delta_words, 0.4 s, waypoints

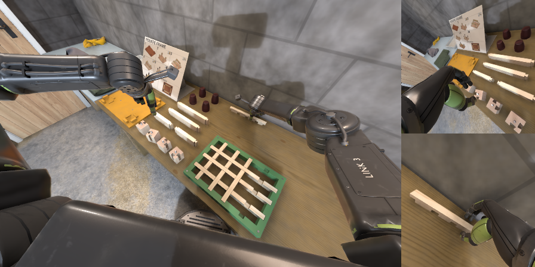R 311 573 562, 5 100 7, 59 -9 80, 35, tips 15 22 125, 23 71 125, 6 72 125, -10 40 66, -21 39 59. L -180 347 383, 0 100 0, 33 0 -95, 28, tips 15 -25 125, 23 -68 126, 7 -68 126, -10 -40 66, -22 -39 60. Base. Camera 601, 0 80 60, 100 0 0

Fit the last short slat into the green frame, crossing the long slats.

R down 4 away 1 tipaway 0 close 1t500500500i499500500m499500500r499500500l499500500 L right 0 open 1t500500500i500500500m500500500r500500500l500500500 B500500500
